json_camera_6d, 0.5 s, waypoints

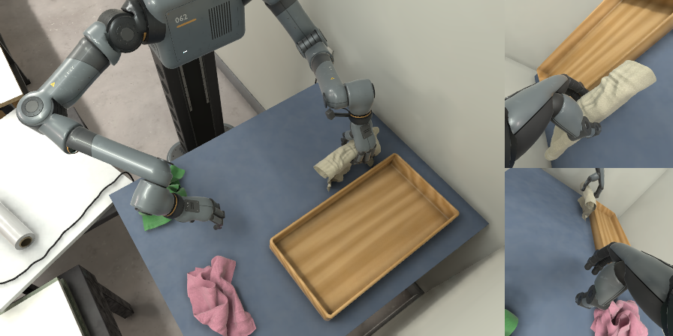R -140 141 1098, 2 49 87, 99 -11 4, 50, tips 17 14 124, 27 80 125, 6 80 124, -16 81 121. L 307 -54 1217, -13 29 95, -51 -84 18, 43, tips 17 -18 124, 26 -78 125, 6 -77 125, -15 -76 121. Base. Camera 1938, -1 -50 -87
{"right": {"position": [-0.140, 0.141, 1.098], "rotation": [-0.115, -0.863, 0.492, 0.993, -0.110, 0.040], "gripper": 0.050, "thumb": [0.017, 0.014, 0.124], "index": [0.027, 0.080, 0.125], "middle": [0.006, 0.080, 0.124], "ring": [-0.016, 0.081, 0.121]}, "left": {"position": [0.307, -0.054, 1.217], "rotation": [-0.851, 0.460, -0.255, -0.509, -0.841, 0.182], "gripper": 0.043, "thumb": [0.017, -0.018, 0.124], "index": [0.026, -0.078, 0.125], "middle": [0.006, -0.077, 0.125], "ring": [-0.015, -0.076, 0.121]}, "base": [0.000, 0.000, 0.000]}

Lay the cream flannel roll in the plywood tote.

{"right": {"position": [-0.140, 0.141, 1.098], "rotation": [-0.115, -0.863, 0.492, 0.993, -0.110, 0.040], "gripper": 0.050, "thumb": [0.017, 0.013, 0.124], "index": [0.027, 0.080, 0.125], "middle": [0.006, 0.080, 0.124], "ring": [-0.016, 0.081, 0.121]}, "left": {"position": [0.307, -0.055, 1.217], "rotation": [-0.853, 0.458, -0.253, -0.508, -0.838, 0.198], "gripper": 0.029, "thumb": [0.019, -0.040, 0.118], "index": [0.025, -0.065, 0.123], "middle": [0.006, -0.070, 0.123], "ring": [-0.015, -0.072, 0.121]}, "base": [0.022, 0.000, 0.000]}
